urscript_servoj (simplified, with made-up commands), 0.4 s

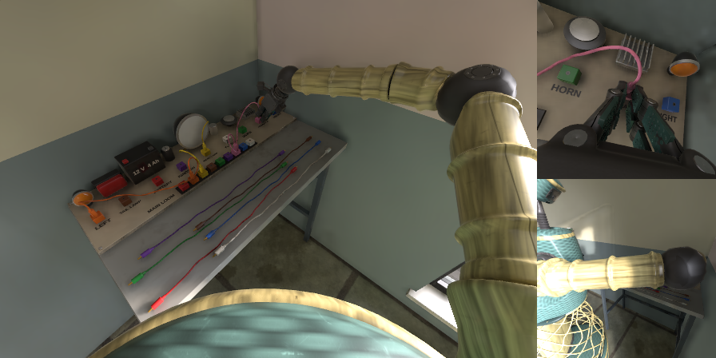R joints 102 22 68 77 -79 -41 2, 968 54 57, 40 42 -81, 77 -64 4, 11. Torso joints 569. Base. Camera 129 2 566, 68 2 -73, 3 -100 0
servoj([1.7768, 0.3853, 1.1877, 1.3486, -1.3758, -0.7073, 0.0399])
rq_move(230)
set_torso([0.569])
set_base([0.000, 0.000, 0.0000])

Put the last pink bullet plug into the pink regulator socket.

servoj([1.7722, 0.3809, 1.1836, 1.3422, -1.3688, -0.7139, 0.0327])
rq_move(254)
set_base([0.000, 0.000, 0.0002])
